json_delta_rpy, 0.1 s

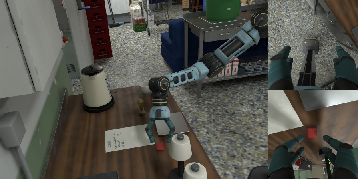R 605 -454 48, 42 24 -88, -49 87 0, 50, tips 19 -33 131, 19 33 131, -19 33 131, -19 -33 131. L 406 -67 321, 0 0 -100, 0 -100 0, 112, tips 19 66 131, 19 -66 131, -19 -66 131, -19 66 131. Camera 1254 -21 690, -68 -57 -46, -60 80 -10

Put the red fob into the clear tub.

{"right": {"position": {"x": 1.4, "y": 0.2, "z": -2.6}, "grip": 0.43, "thumb": {"thumb_x": 0.0, "thumb_y": 0.9, "thumb_z": 0.0}, "index": {"index_x": 0.0, "index_y": -1.1, "index_z": 0.1}, "middle": {"middle_x": 0.0, "middle_y": -1.7, "middle_z": 0.0}, "ring": {"ring_x": 0.0, "ring_y": 1.1, "ring_z": 0.1}}}
